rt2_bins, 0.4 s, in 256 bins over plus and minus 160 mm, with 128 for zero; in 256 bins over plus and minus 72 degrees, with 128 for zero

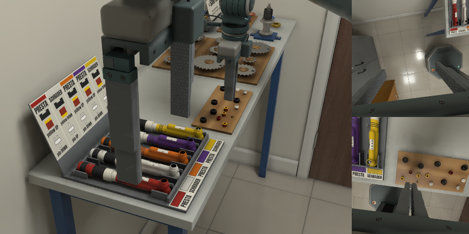R 453 -168 944, 0 0 -100, 0 -100 0, 6. L 359 499 1253, 0 0 -100, 0 -100 0, 128. Base. Camera 180 886 1542, 32 -79 -53, -92 -38 1

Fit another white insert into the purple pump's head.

0 145 198 131 128 128 128 249 128 129 128 128 128 128 0 128 128 128
